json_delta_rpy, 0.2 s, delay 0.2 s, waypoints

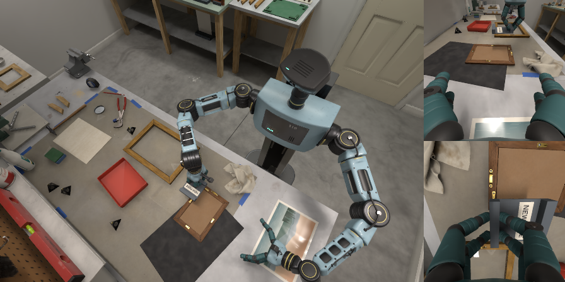R 492 -215 113, 0 0 -100, 100 1 0, 9, tips 19 -12 129, 19 13 130, -19 13 130, -19 -12 129. L 570 123 116, 0 -90 -44, -100 0 0, 112, tips 19 78 124, 19 -78 124, -19 -78 124, -19 78 124. Base. Camera 702 73 1047, -38 -33 -86, -57 82 -6

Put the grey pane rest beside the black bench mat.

{"right": {"position": {"x": 2.4, "y": 13.9, "z": 0.0}, "rotation": {"roll": 0.2, "pitch": 0.1, "yaw": 0.4}, "grip": 0.00, "thumb": {"thumb_x": 0.0, "thumb_y": 23.2, "thumb_z": -12.2}, "index": {"index_x": 0.0, "index_y": -37.9, "index_z": -28.9}, "middle": {"middle_x": 0.0, "middle_y": -36.5, "middle_z": -26.1}, "ring": {"ring_x": 0.0, "ring_y": 35.3, "ring_z": -24.9}}, "left": {"position": {"x": 0.3, "y": -0.5, "z": -0.3}, "thumb": {"thumb_x": 0.0, "thumb_y": 0.0, "thumb_z": -0.3}, "index": {"index_x": 0.0, "index_y": 0.0, "index_z": -0.8}, "middle": {"middle_x": 0.0, "middle_y": -0.2, "middle_z": -0.6}, "ring": {"ring_x": 0.0, "ring_y": 0.4, "ring_z": -0.7}}, "base": {"forward": 0.7, "left": 0.0, "turn_left": 0.0}}
